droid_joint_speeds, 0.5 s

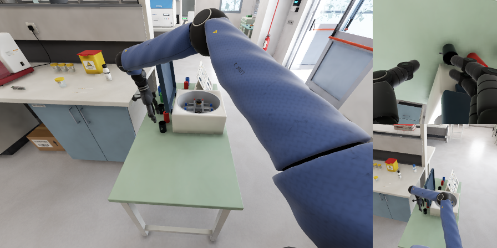R joints 107 -2 -126 63 -76 30 156, 906 35 181, -6 -18 -98, 100 -9 -4, 61, tips 0 -42 177, 15 41 178, -15 41 178. Torso joints 633. Base. Head -11 40. Camera 141 -17 739, 75 -15 -65, -19 -98 0

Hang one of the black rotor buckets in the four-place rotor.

[-0.17, -0.08, -0.11, -0.36, -0.01, 0.03, 0.01, 0.60, 0.000, 0.000, 0.000, 0.000, 0.000, 0.000, 0.000, 0.000, 0.000, 0.000, 0.000, 0.000, 0.000, 0.00, 0.00]
